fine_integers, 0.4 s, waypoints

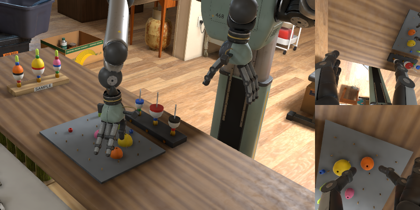R 627 -139 71, -3 13 -99, 98 22 0, 53, tips 0 -36 145, 23 103 129, 0 35 146, -23 100 132. L 527 190 346, 0 0 -100, 0 -100 0, 126, tips 0 76 145, 23 -74 147, 0 -74 147, -23 -74 147. Base. Camera 1560 603 844, -75 -47 -46, -57 82 8
62746,-13929,7131,-18976,-23647,-1256,5287,0,-3605,14505,2303,10312,12862,0,3452,14648,-2303,9950,13192,52696,18989,34593,31414,4,-38,12610,0,7574,14486,2303,-7405,14655,0,-7405,14655,-2303,-7405,14655,0,0,0

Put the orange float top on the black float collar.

62660,-13960,2661,-18977,-23650,-1254,5255,0,-3511,14499,2303,10313,12846,0,3461,14641,-2303,10277,12857,52728,18995,34569,31422,3,-50,12610,0,7574,14486,2303,-7405,14655,0,-7405,14655,-2303,-7405,14655,5,3,2
